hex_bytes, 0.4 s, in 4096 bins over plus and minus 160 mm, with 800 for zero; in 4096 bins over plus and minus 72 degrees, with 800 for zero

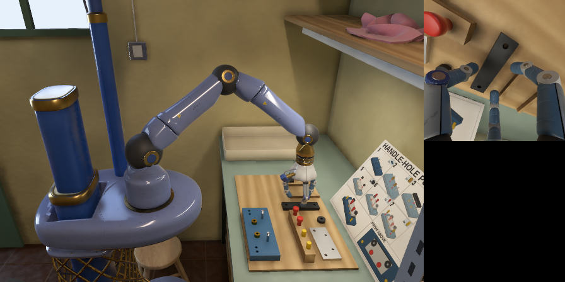R 319 692 914, 3 100 0, 0 0 100, 59, tips 0 -37 146, 33 19 147, -33 19 147. Base. Camera 744, 0 45 89, 100 1 0

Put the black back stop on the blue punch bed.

7F680B84C807824803961800800800800800800800800800800800800
